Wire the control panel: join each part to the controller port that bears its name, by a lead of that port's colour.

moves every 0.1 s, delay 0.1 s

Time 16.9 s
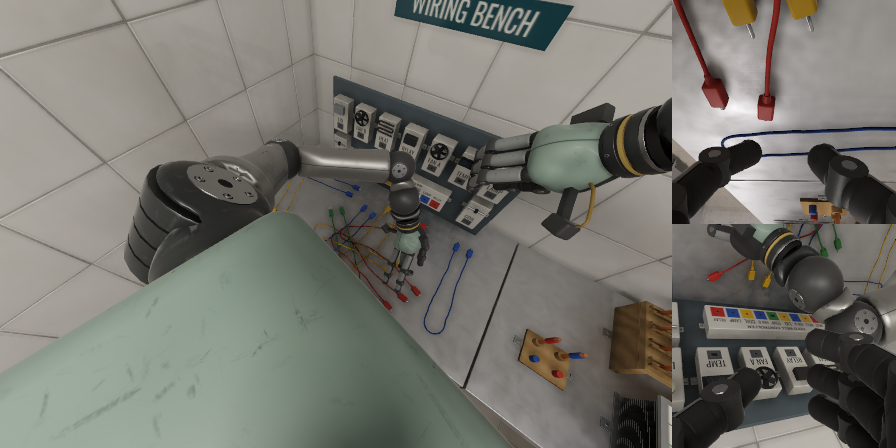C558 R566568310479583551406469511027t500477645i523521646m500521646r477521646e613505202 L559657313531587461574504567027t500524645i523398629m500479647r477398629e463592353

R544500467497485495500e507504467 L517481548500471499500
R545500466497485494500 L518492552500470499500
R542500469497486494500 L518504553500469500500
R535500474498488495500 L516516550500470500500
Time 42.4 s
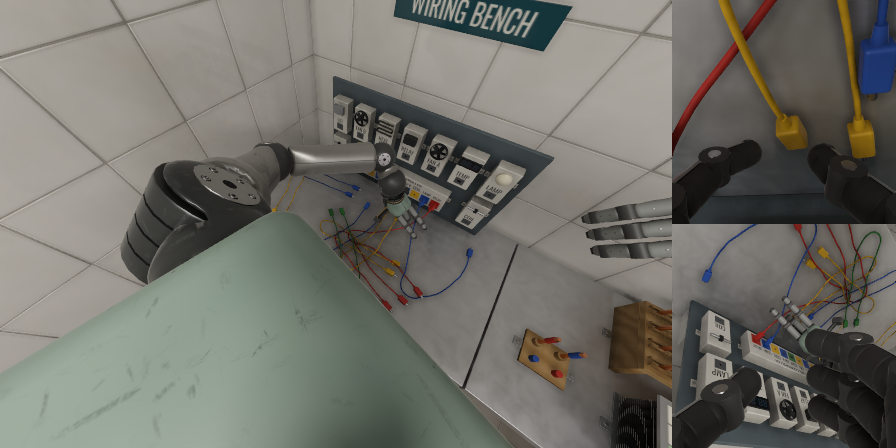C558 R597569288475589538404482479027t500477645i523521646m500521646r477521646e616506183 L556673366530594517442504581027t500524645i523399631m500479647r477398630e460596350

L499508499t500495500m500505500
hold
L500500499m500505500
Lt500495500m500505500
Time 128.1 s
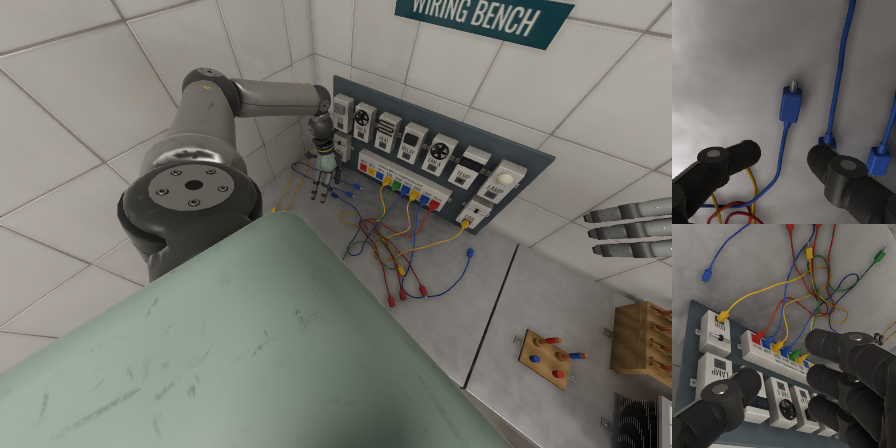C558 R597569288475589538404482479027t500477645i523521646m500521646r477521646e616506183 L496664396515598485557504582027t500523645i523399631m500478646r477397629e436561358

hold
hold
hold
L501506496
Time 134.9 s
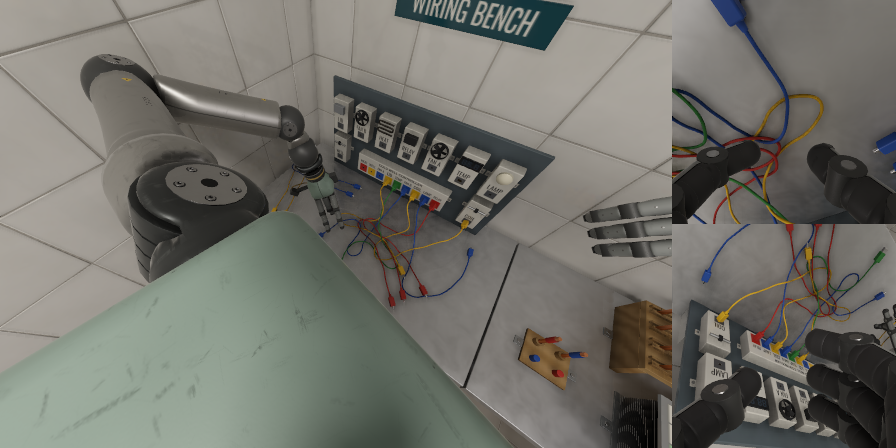C558 R597569288475589538404482479027t500477645i523521646m500521646r477521646e616506184 L497651368533594497498504600027t500523645i523402633m500478646r477397629e411551345

L518504555500527491500
L517515550499524492500e541520524
L515522545499522493500i500496496e550521525
L513525539500519494500e555521524
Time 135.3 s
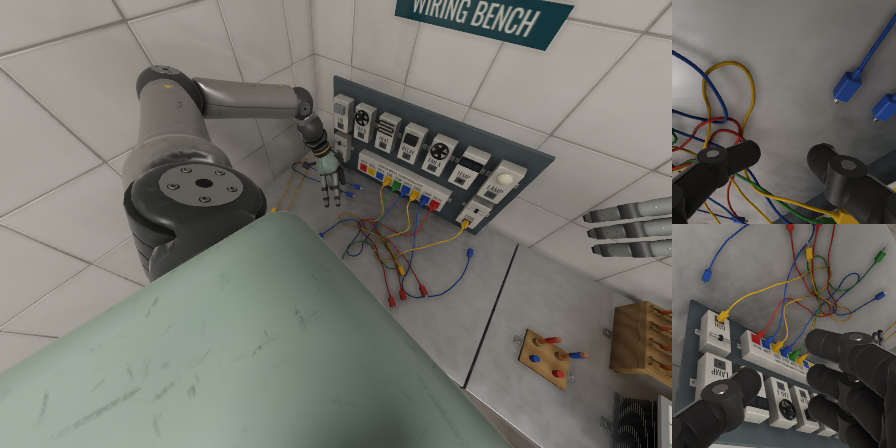C558 R597569288475589538404482479027t500477645i523521646m500521646r477521646e616506183 L505657390541589480536504593027t500523645i523402633m500478646r477397629e428560354

L509527527499514496500
L506521520500510497500
L503513512500506499500i500496496
L500505505
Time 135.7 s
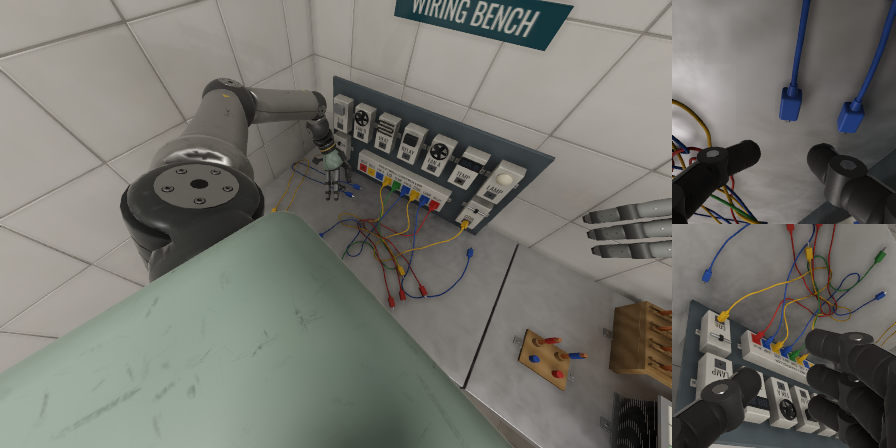C558 R597569288475589538404482479027t500477645i523521646m500521646r477521646e616506183 L508665399542587472550504586027t500523645i523402633m500478646r477397629e443566359

L499501500501500500500
hold
Li500496496
L501501498
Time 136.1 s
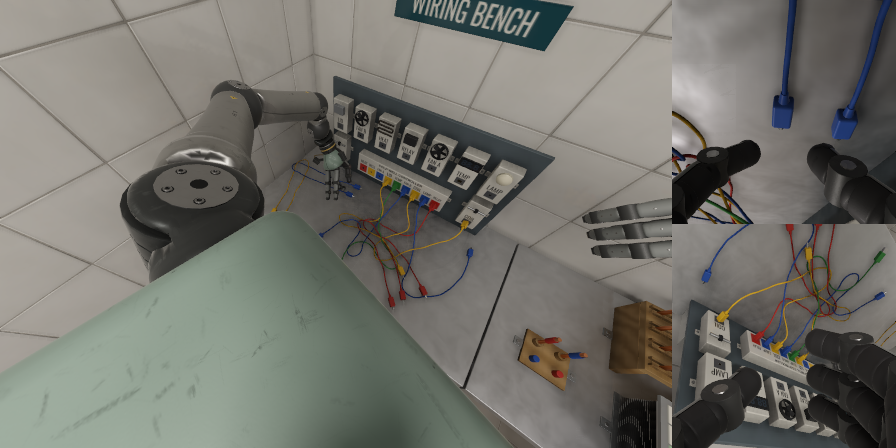C558 R597569288475589538404482479027t500477645i523521646m500521646r477521646e616506183 L508666400542587472551503586027t500523645i523402633m500478646r477397629e447567360

L503507495
L504513493
L505517493i500496496
L503518494500501500500
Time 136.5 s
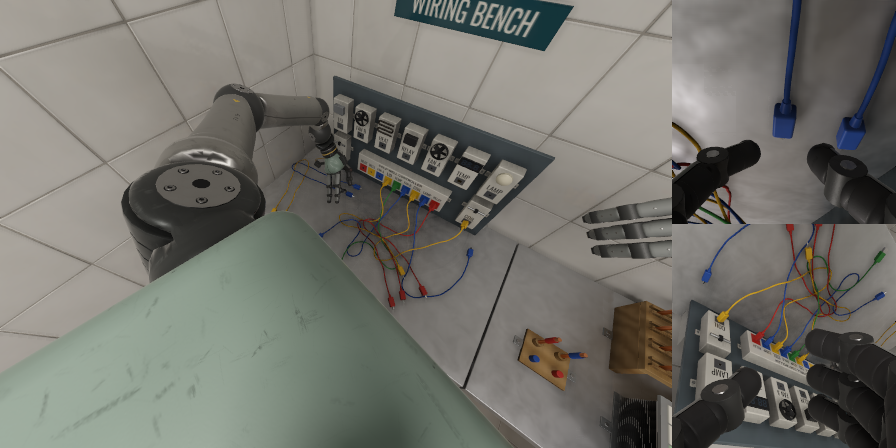C558 R597569288475589538404482479027t500477645i523521646m500521646r477521646e616506183 L510672398541587472551503586027t500523645i523403634m500478646r477397629e448570359

L501516496
L500511497t500497500i500495495m500502501
L500505499t500495500m500504501
hold
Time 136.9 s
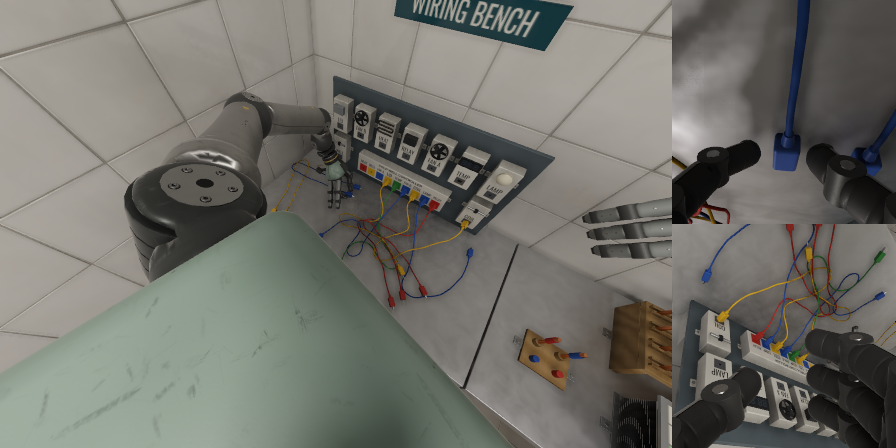C558 R597569288475589538404482479027t500477645i523521646m500521646r477521646e616506183 L510677398542586472552503586024t500522645i523403634m500479647r477397629e451573359

L499502498t500495500m500506500
Lt500495500m500506500
Lt500495500m500506499
L498501496t500495500m500506500
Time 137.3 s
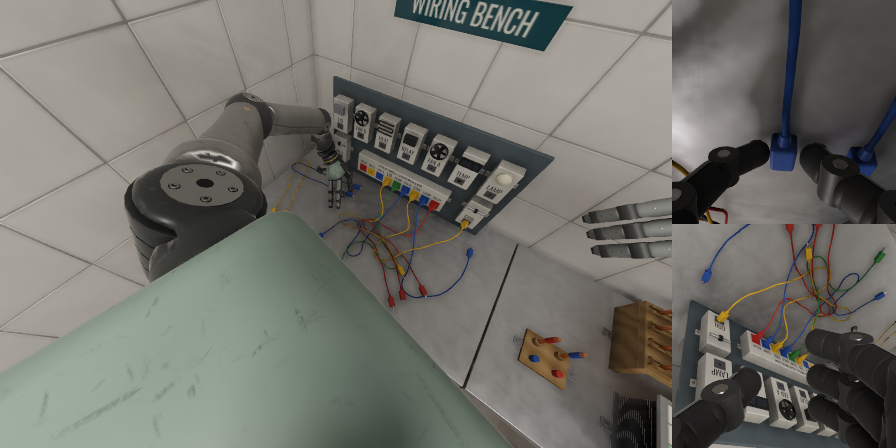C558 R597569288475589538404482479027t500477645i523521646m500521646r477521646e616506183 L510677398542586472552502586016t500518645i523402633m500485647r477397629e451573359

L498500496t500495500m500506500
L498499497t500490496i500496497m500516493r500501501
L499497497t500477488i500499499m500534479r500504503
L499494497t500466478i500502502m500547461r500507506
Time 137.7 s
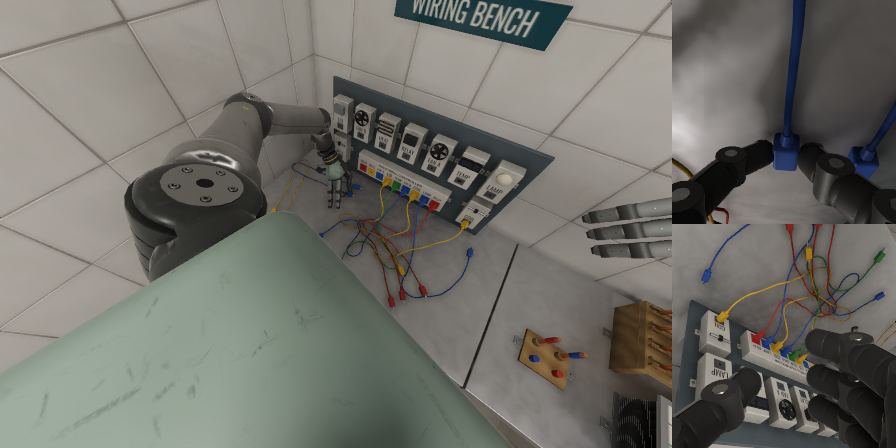C558 R597569288475589538404482479027t500477645i523521646m500521646r477521646e616506183 L510677398542587472552503586011t500516645i523401633m500488647r477398629e450573359

L500488498t500470482i500507505m500543468
L500483499t500476487m500536476r500506505
L500481499t500483492i500506505m500529483r500506505
L500485498t500486494i500507504m500524487r500506505
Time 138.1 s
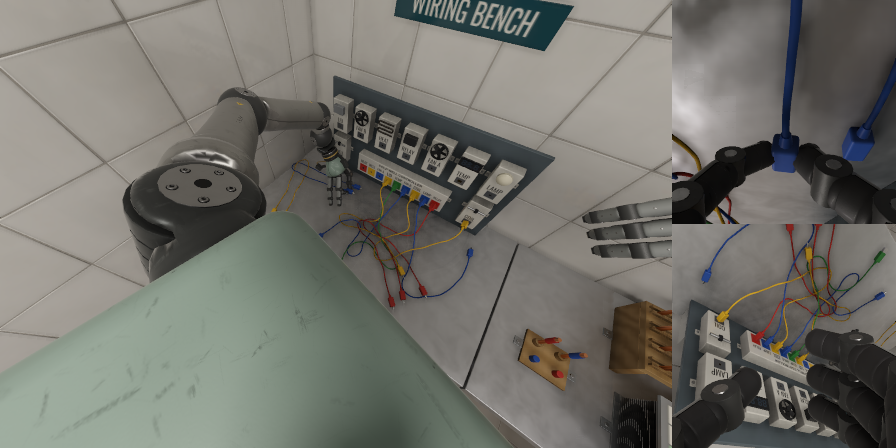C558 R597569288475589538404482479027t500477645i523521646m500521646r477521646e616506183 L510672398541587472552503586009t500514644i523407637m500488647r477405635e448570359

L500491498i500507504m500525487r500507505
Li500507504r500504503
Li500507504
Li500507504
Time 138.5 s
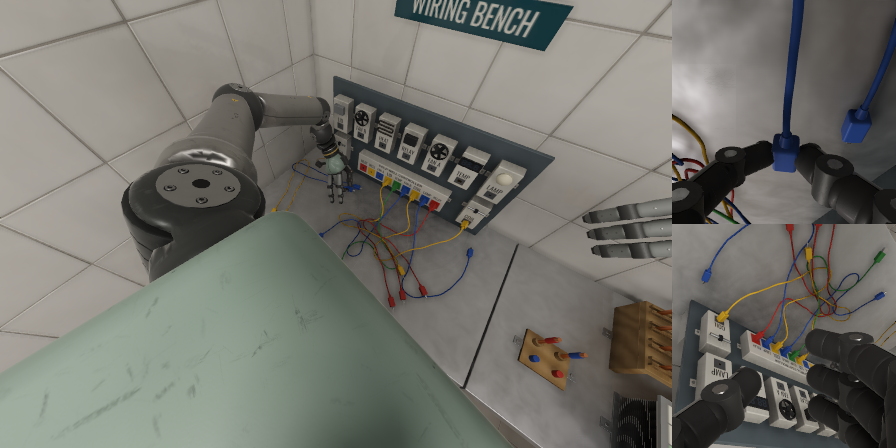C558 R597569288475589538404482479027t500477645i523521646m500521646r477521646e616506183 L510669398541587472552503585009t500515644i523415642m500488647r477411640e447568359

L500498498499498500500
L501497497497495501500
L504496496495491502500
L507494495492486503500
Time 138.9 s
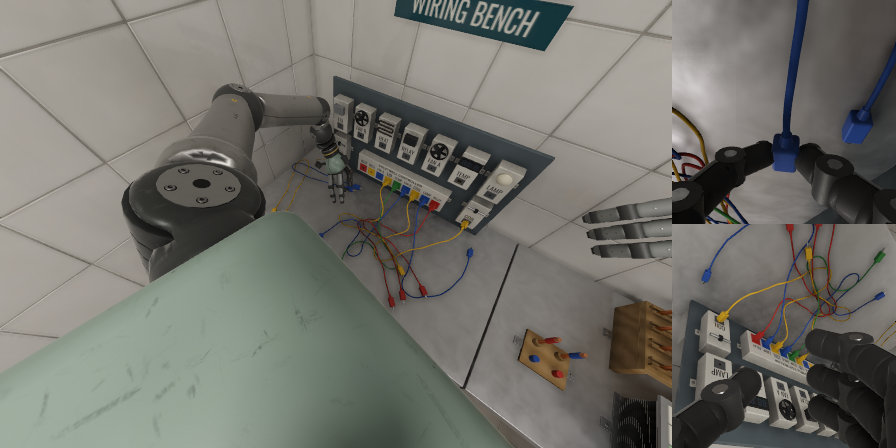C558 R597569288475589538404482479027t500477645i523521646m500521646r477521646e616506183 L511668397542586471545508589009t500515644i523420645m500488647r477411640e447569359

L508492494489481504500
L509491493486476504500
L510490492484474502500t500482492i500501500m500529483
L511490492483473500500t500479489m500534478
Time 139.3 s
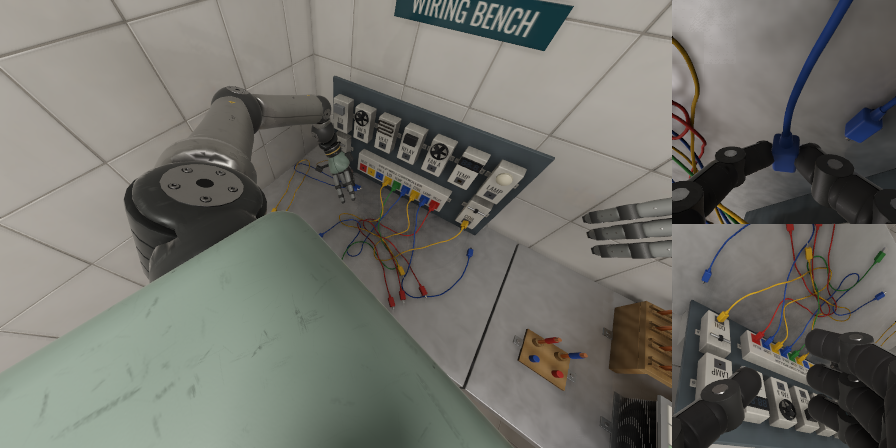C558 R597569288475589538404482479027t500477645i523521646m500521646r477521646e616506183 L515665395548582469512529595009t500515644i523421645m500488647r477411640e444570359

L509490493484474499500t500475487i500501500m500538474
L510490492484473498500t500472484i500501500m500542469
L510490492484473496500t500470482m500545465
L510491492484472494500t500468480m500546462
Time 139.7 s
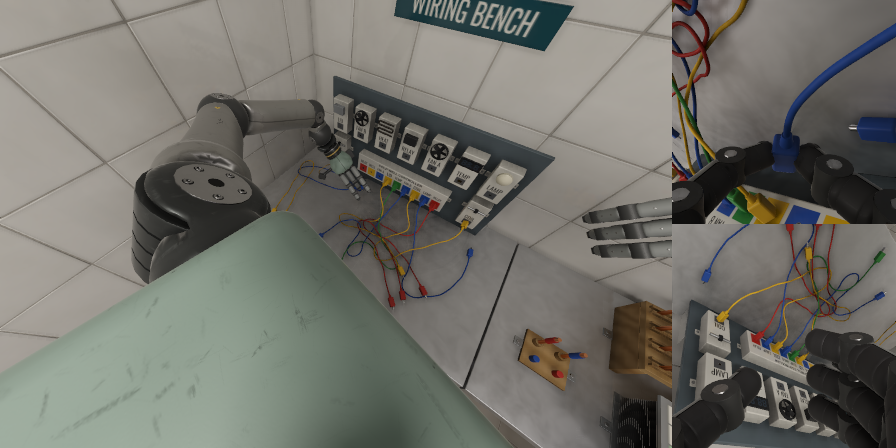C558 R597569288475589538404482479027t500477645i523521646m500521646r477521646e616506183 L520661392562574472477551583008t500515644i523422645m500488646r477411640e436572355

L510491492484472492500
L509491491486473491500t500469481
L510491492488475490500
L511493495489477490500
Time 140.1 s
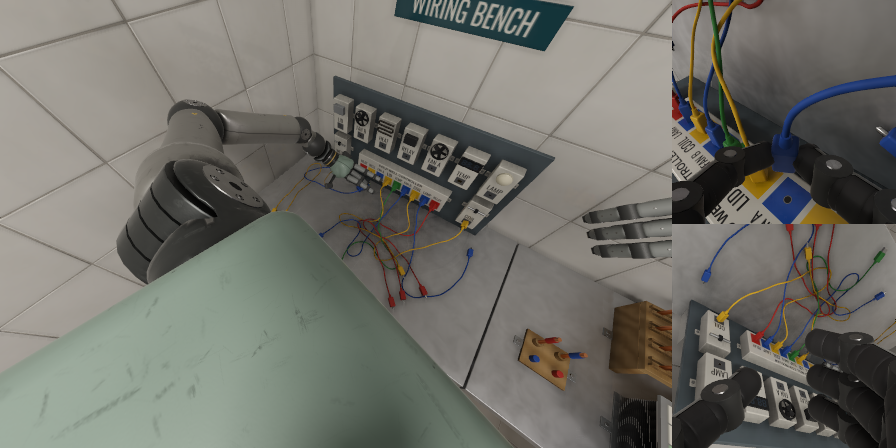C558 R597569288475589538404482479027t500477645i523521646m500521646r477521646e616506183 L524658390576563484457568560008t500514644i523422645m500488646r477411640e426572351

L512497501492482491500
L513502507496489494500e505510500
L511505509498495498500t500473485i500501501m500543468
L506502506t500478489i500504502m500537476r500502501
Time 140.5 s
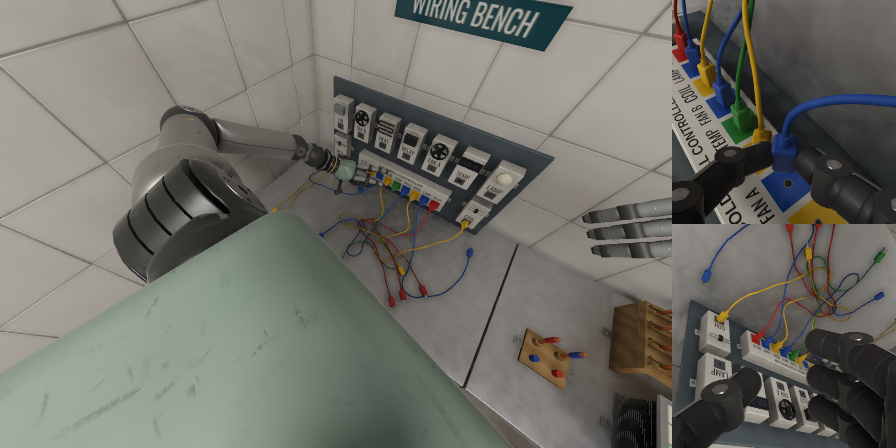C558 R597569288475589538404482479027t500477645i523521646m500521646r477521646e616506183 L530658392585553496453578542008t500514644i523422645m500488646r477411640e422574349

Lt500483493i500506502m500530483r500503502
Lt500487495i500503501m500525487r500502501
Li500499500r500498499
hold
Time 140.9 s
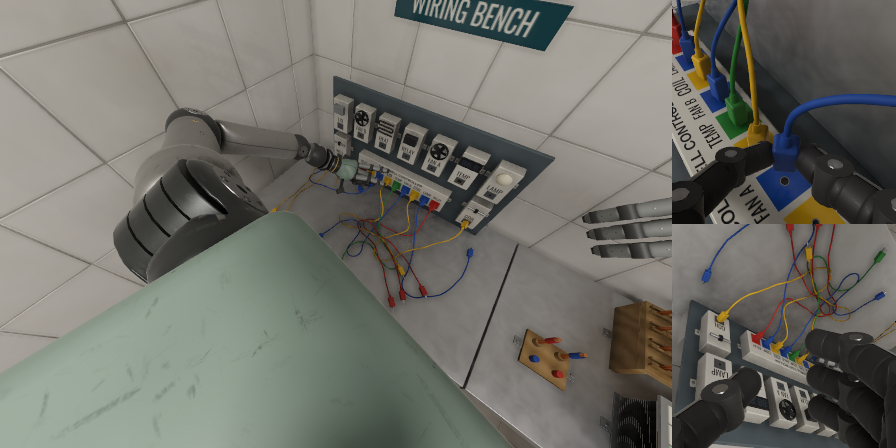C558 R597569288475589538404482479027t500477645i523521646m500521646r477521646e616506183 L531659393585553496453578541009t500516644i523426647m500488646r477416643e424575349

hold
L501500500501500500500t500485493i500498499r500497498
L502500501
L503499502502500499500
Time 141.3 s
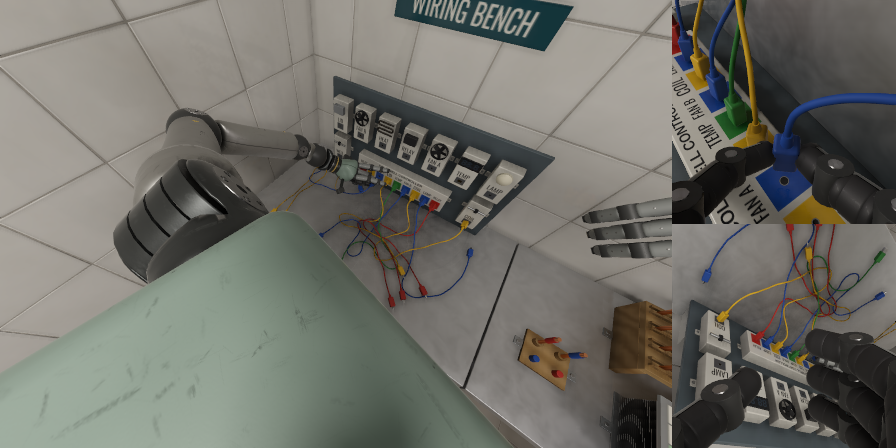C558 R597569288475589538404482479027t500477645i523521646m500521646r477521646e616506183 L531659393585553497453578542010t500516644i523423646m500488646r477414642e424575349

L503498503
L503499503501500500500
L503499503501500500500
L503500502502500500500
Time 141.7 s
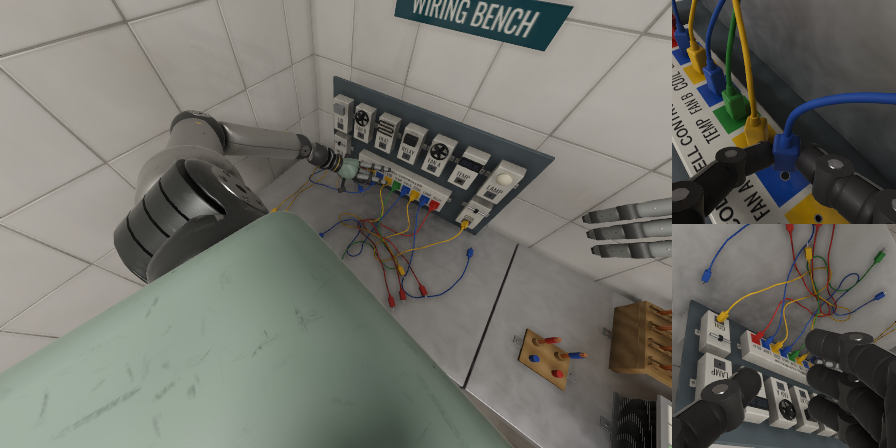C558 R597569288475589538404482479027t500477645i523521646m500521646r477521646e616506183 L533659395585553498453577543010t500516644i523423645m500488646r477414642e426577349

L503499502
L503499503
L503499503
L503499503
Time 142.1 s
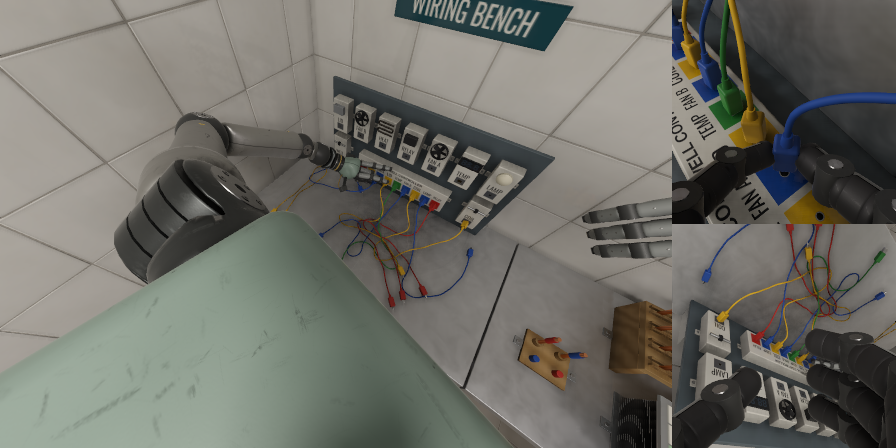C558 R597569288475589538404482479027t500477645i523521646m500521646r477521646e616506183 L534659397585553498453577544010t500516644i523423645m500488646r477414642e427578350

L503498502
L503498502
L503499503t500484493m500526486r500497498
L504499504t500480490m500531481
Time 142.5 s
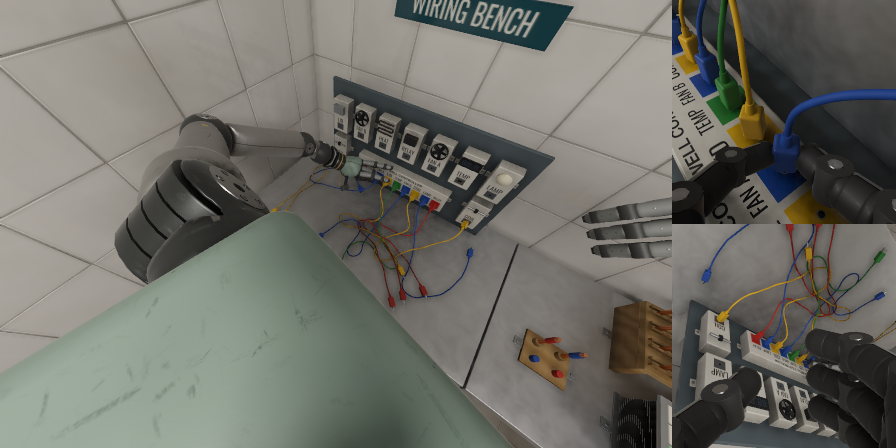C558 R597569288475589538404482479027t500477645i523521646m500521646r477521646e616506183 L535659399585553498453577544009t500516644i523423645m500488646r477414642e429579350

L505499505t500477488m500536476
L506499506t500474486m500540472
L507499506t500471484m500543468
L508499507t500469481m500546463
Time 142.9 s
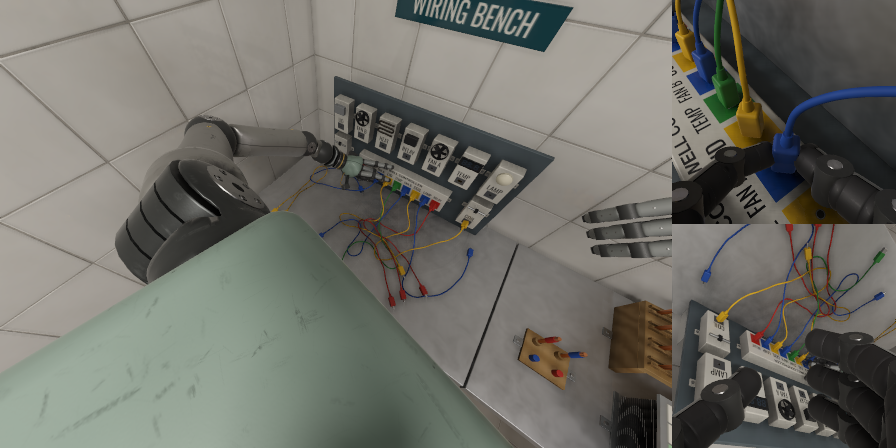C558 R597569289475589538404483479027t500477645i523521646m500521646r477521646e617507184 L536660400585553498453577544008t500515644i523423645m500488646r477414642e431580351

L509499508t500468481m500546464
L510499510
L511499511t500469481
L501500500501499500500
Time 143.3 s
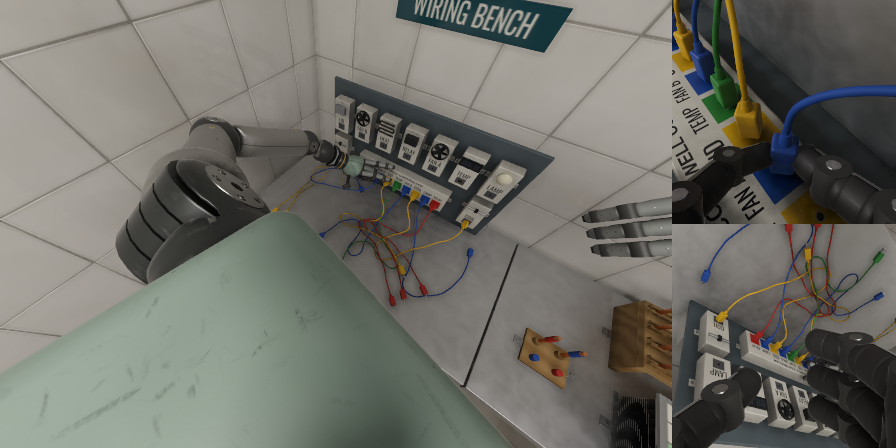C558 R598569289475589538404483479027t500477645i523521646m500521646r477521646e617507185 L538660402585553497453577544008t500513643i523423645m500487646r477414642e433581353

L499500496
hold
hold
hold
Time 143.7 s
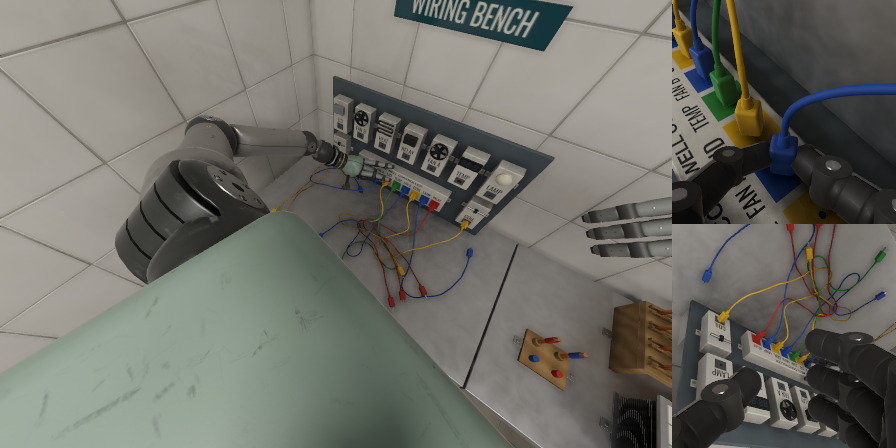C558 R597569288475589538404482479027t500477645i523521646m500521646r477521646e616506184 L536660400585553498453576544008t500513643i523423645m500487646r477414642e430580351

hold
L502499498501500499500
L501499497
hold
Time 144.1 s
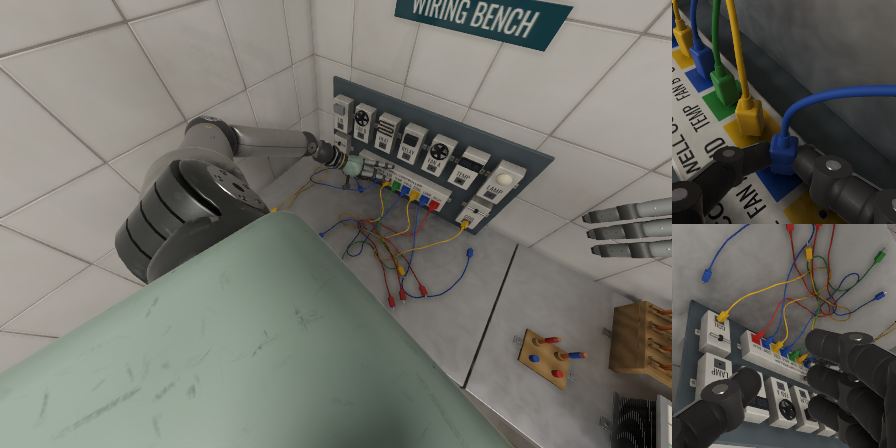C558 R597569288475589538404482479027t500477645i523521646m500521646r477521646e616506183 L537660400585552499454576545008t500513643i523423645m500487646r477413642e430580351

hold
Lt500477487m500538475r500498499
L500499498t500492497m500515494r500499500
L499499498t500501500m500500501
L499499498
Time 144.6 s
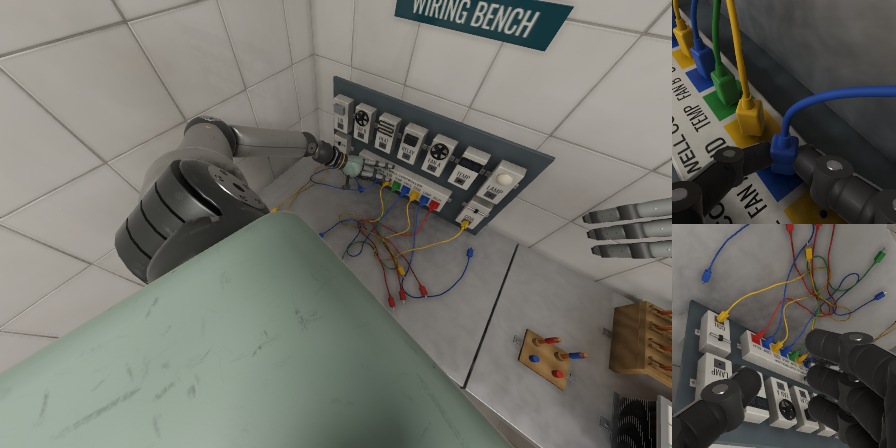C558 R597569288475589538404482479027t500477645i523521646m500521646r477521646e616506183 L536660400585552499454576545010t500515643i523423645m500486647r477413641e430580350

L498498498m500500499
L497497498m500502499
L492495497t500501500i500498499m500500499
L485491496t500505500i500495498m500495499r500496498
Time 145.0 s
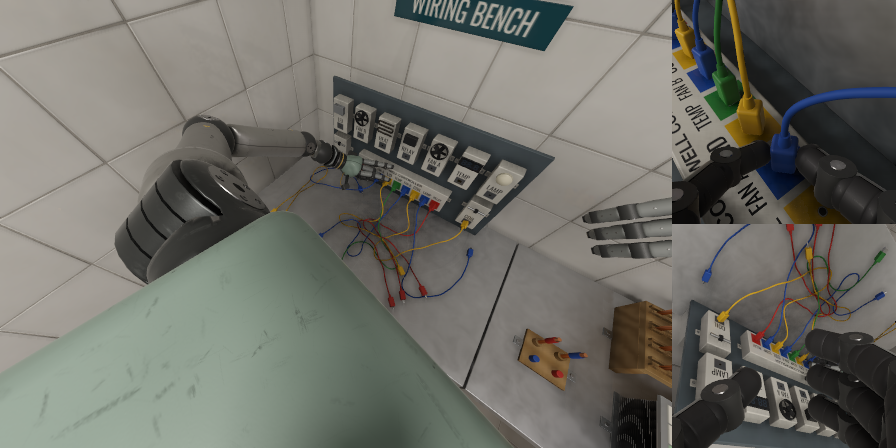C558 R597569288475589538404482479027t500477645i523521646m500521646r477521646e616506183 L535659399585552499454577545013t500516643i523423645m500485647r477414642e429579350

L474487488t500508501i500486493m500493499r500494496
L466487482502502501500i500486492r500489492
L471492494509511505500t500504501i500483489m500496500r500492494
L480499510516521508500i500487490r500493495
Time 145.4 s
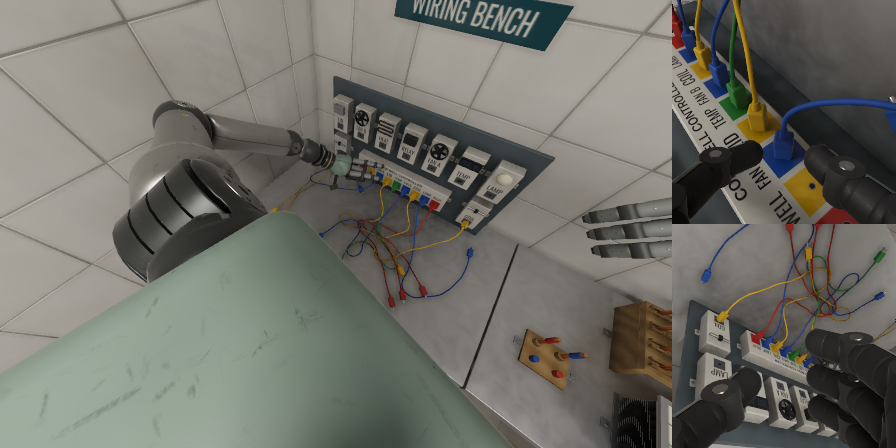C558 R597569288475589538404482478027t500477645i523521646m500521646r477521646e616506183 L524655395584554498453574548025t500522644i523410639m500479646r477407637e421571348

L487504518520526508500i500490492r500493494
L488510518520526506500t500500501r500493494
L489520516518523504500i500496496m500500501
L490528511515518502500
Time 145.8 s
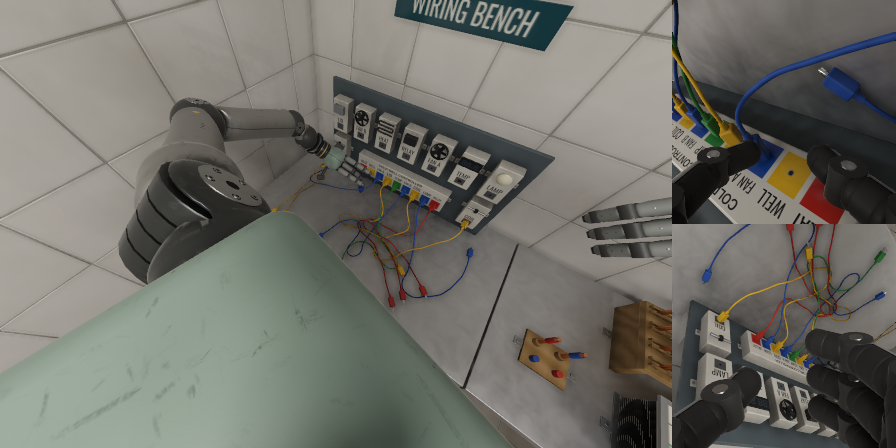C558 R597569288475589538404482479027t500477645i523521646m500521646r477521646e616506183 L516660403574565484474550583027t500523645i523401632m500478646r477399630e430573353

L493527506511512501500
L496521502506506500500i500498498
L499512499
hold
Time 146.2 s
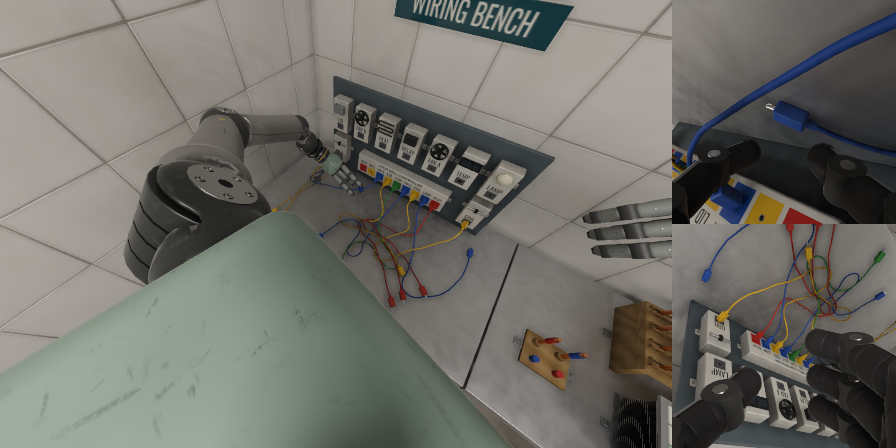C558 R597569288475589538404482479027t500477645i523521646m500521646r477521646e616506183 L515670405573566482485541590027t500523645i523402633m500478647r477398629e438578354

hold
Li500497498
L501499499
L508502501i500496496
L516505502500501501500i500497497
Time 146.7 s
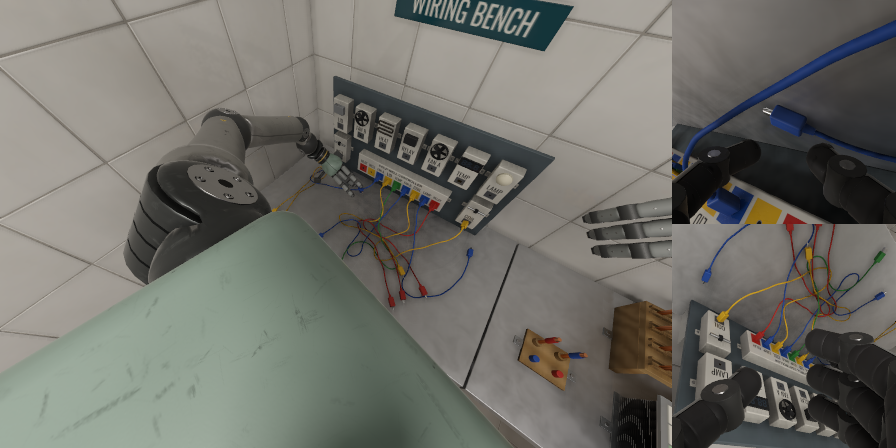C558 R597569288475589538404482479027t500477645i523521646m500521646r477521646e616506183 L515670405572567483484541590027t500523645i523401632m500478647r477398629e438578354

L520505502
L519503502
L512504501i500499499
L507505499
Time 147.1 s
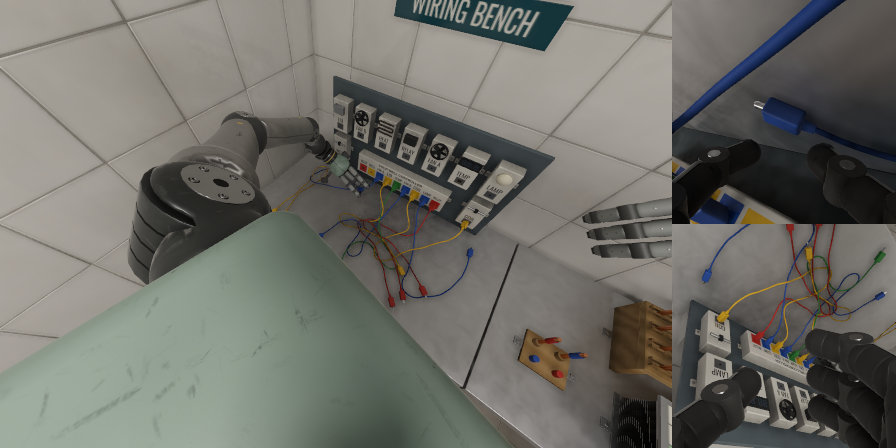C558 R597569288475589538404482479027t500477645i523521646m500521646r477521646e616506183 L523673407572567482485541590027t500523645i523398630m500478647r477398629e449582356

L503506498
L500506498
L494503497
L487501495
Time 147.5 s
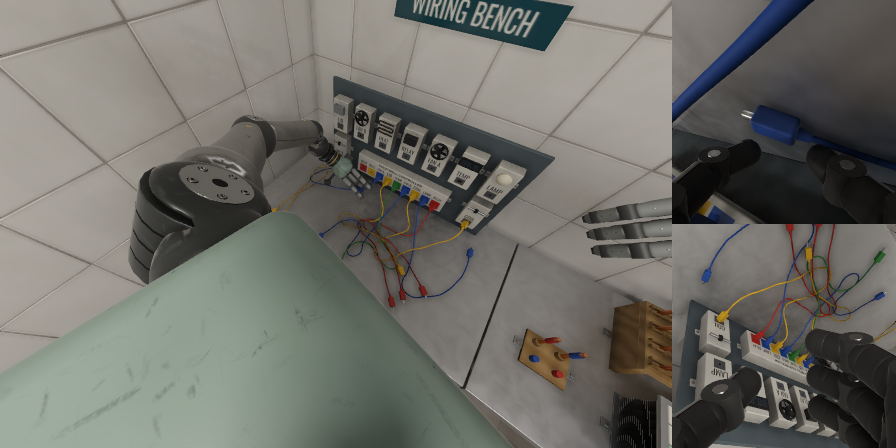C558 R597569288475589538404482479027t500477645i523521646m500521646r477521646e616506183 L524675407572567482485541590026t500522645i523398629m500478647r477398629e451583356

L482501494t500502500
L479501493
L478500493
L479500493t500504501
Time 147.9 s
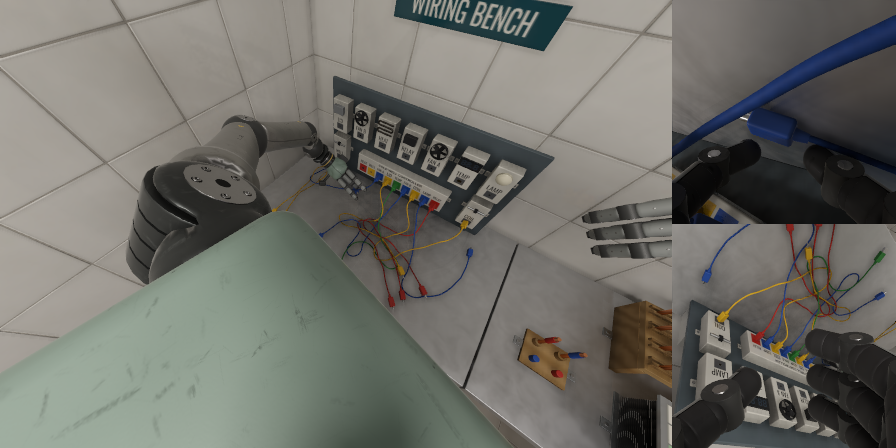C558 R597569288475589538404482479027t500477645i523521646m500521646r477521646e616506183 L517676406572567482485540590025t500521644i523398629m500478647r477398629e443582355

L481500493
L485500494t500505501m500499500
L497499497t500510501m500495500
L508496500t500514501m500493500
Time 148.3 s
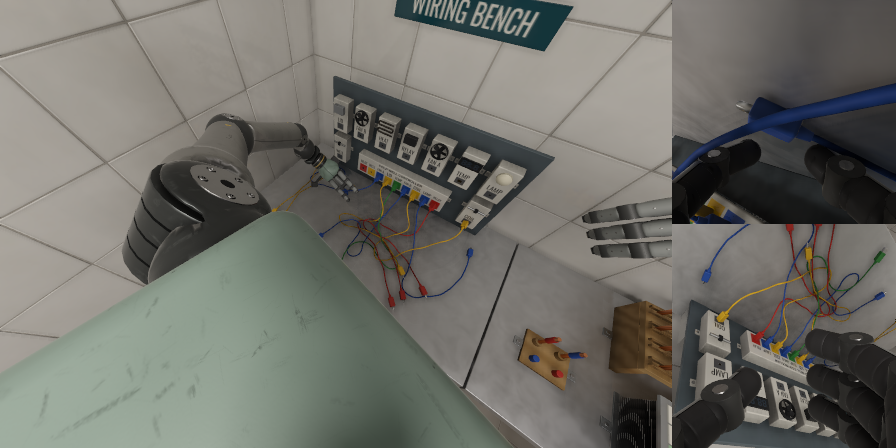C558 R597569288475589538404482479027t500477645i523521646m500521646r477521646e616506183 L511676404572567482485540590026t500522644i523398629m500478647r477398629e439581354

L509485500t500514501
L503475499t500512500
L496474499t500502500
L495479497t500497500
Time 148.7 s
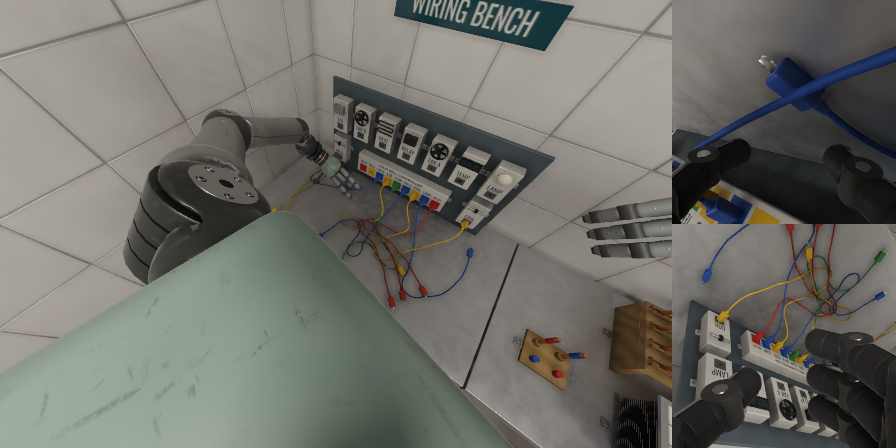C558 R597569288475589538404482479027t500477645i523521646m500521646r477521646e616506183 L513669405572567482485540590046t500536645i523398629m500472647r477398629e435576354

L497488497t500495500
L499495498
hold
hold
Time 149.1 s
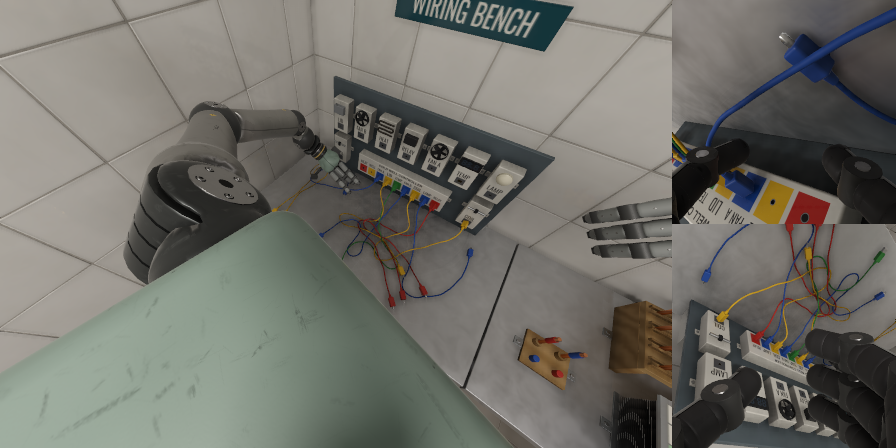C558 R597569288475589538404482479027t500477645i523521646m500521646r477521646e616506183 L512665404572567482485541590043t500532645i523398629m500471647r477398629e434574354

L500501502500497500500t500498500m500503500
L499502505500493499500t500497499m500504499
L498504508500489499500t500490498i500503503m500515496r500503503
L498506512501485500500t500497500i500499500m500501500r500500499
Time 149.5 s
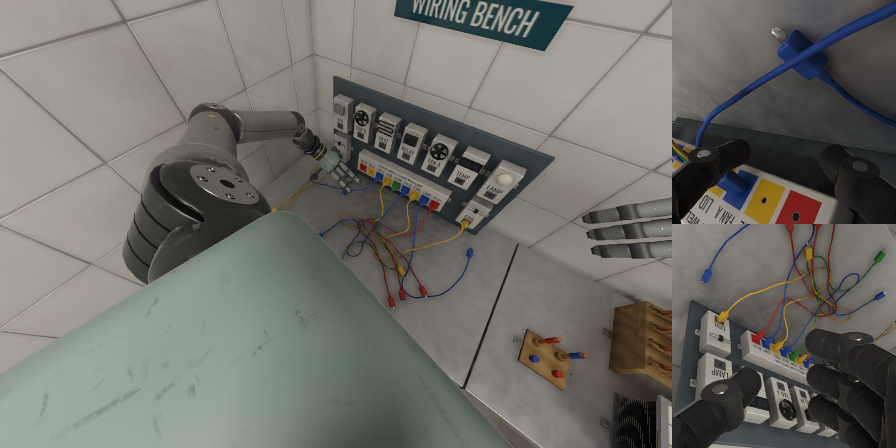C558 R597569288475589538404482479027t500477645i523521646m500521646r477521646e616506183 L512666406573567487479541589038t500530645i523398629m500474647r477398629e432576353

L499507515501483500500t500493499i500502502m500509498r500502501
L500507515500483499500t500502501i500499499m500494502r500499499
L502506513500486499500
L503505510501489499500i500497497r500497498
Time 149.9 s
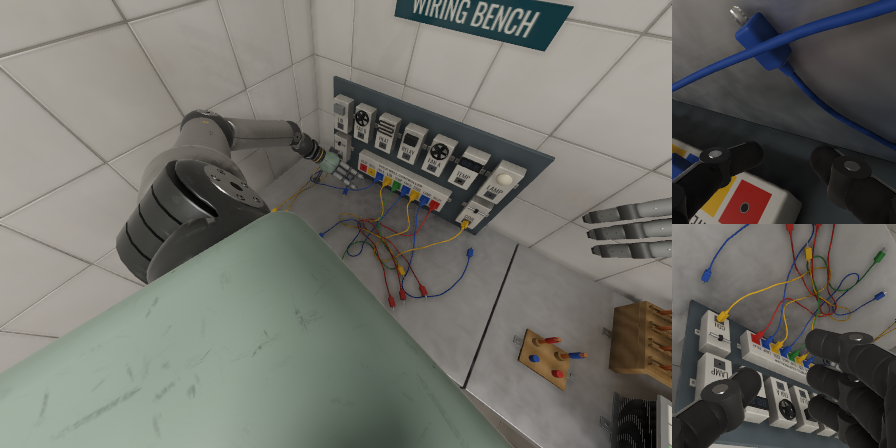C558 R597569288475589538404482479027t500477645i523521646m500521646r477521646e616506183 L512670414574567504458541581028t500525644i523400632m500479646r477402633e429578350

L506504508501494500500r500496496
L508504505500498500500r500498498
L509505504r500498498
L507506502
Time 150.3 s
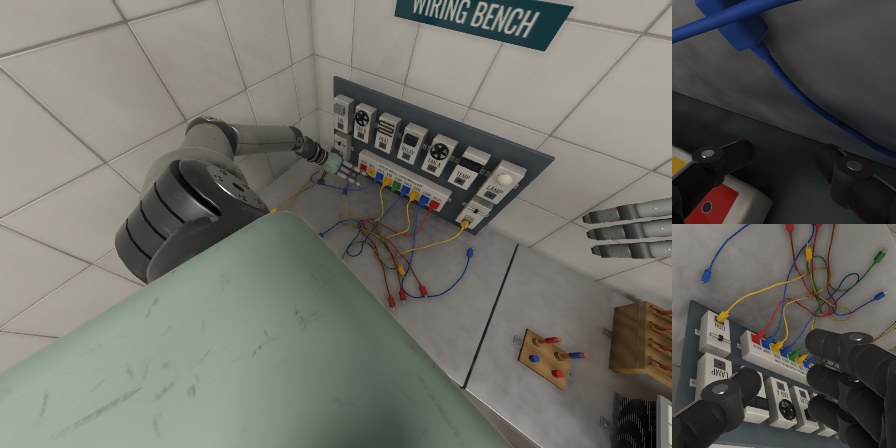C558 R597569288475589538404482479027t500477645i523521646m500521646r477521646e616506183 L515672417574566510452541578035t500528645i523400631m500475647r477398630e431581351

L505506501
L500507499
L493504493
L486501487
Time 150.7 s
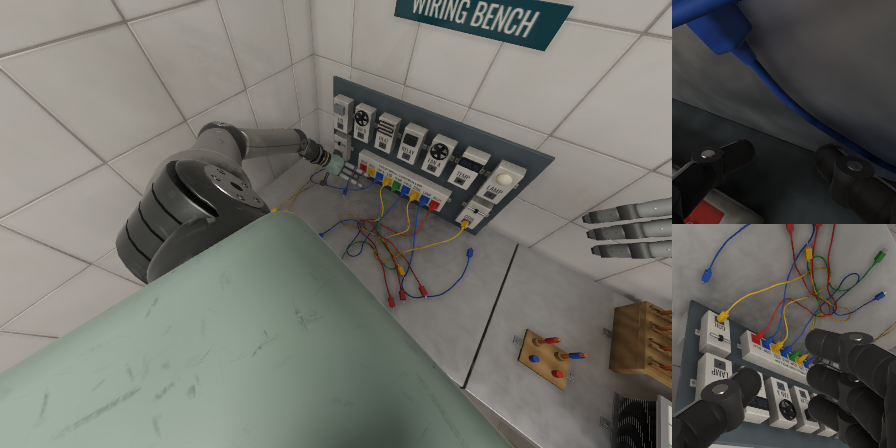C558 R597569288475589538404482479027t500477645i523521646m500521646r477521646e616506183 L516675418574566511452541578034t500527645i523400631m500475647r477398629e433583350

L479500482
L475500479
L473500478i500496496
L473500478t500502500
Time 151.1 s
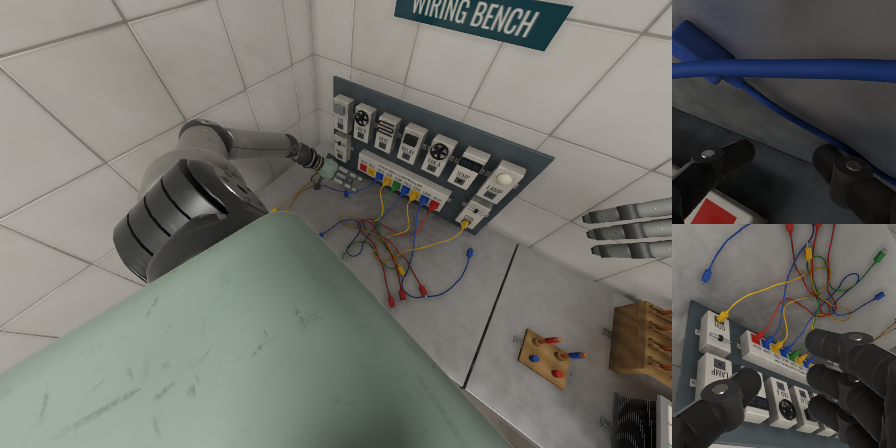C558 R597569288475589538404482479027t500477645i523521646m500521646r477521646e616506183 L508675411574566511452541578034t500527645i523400632m500475647r477398629e423578348

L474500478i500495495
L474500478i500494495
L474500478i500496496
L474500478t500503501i500498498
